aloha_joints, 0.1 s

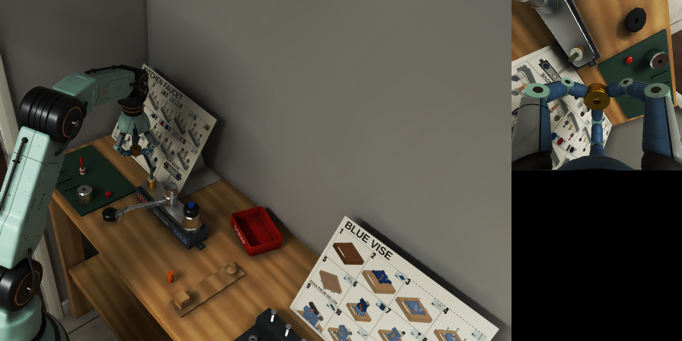R joints -28 21 81 -5 70 -91, 468 237 168, 0 -1 -100, -49 87 -1, 29, tips 0 -23 131, 20 12 132, -19 11 132. Torso joints 254. Base. Camera -189 -810 1125, 59 50 -63, 71 -70 11
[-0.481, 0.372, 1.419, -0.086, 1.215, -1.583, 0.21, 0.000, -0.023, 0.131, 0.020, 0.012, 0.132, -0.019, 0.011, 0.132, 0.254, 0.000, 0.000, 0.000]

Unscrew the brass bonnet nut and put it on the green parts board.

[-0.548, 0.411, 1.402, -0.091, 1.202, -1.357, 0.10, 0.000, -0.015, 0.127, 0.007, 0.005, 0.125, -0.007, 0.005, 0.124, 0.254, 0.000, 0.000, 0.000]
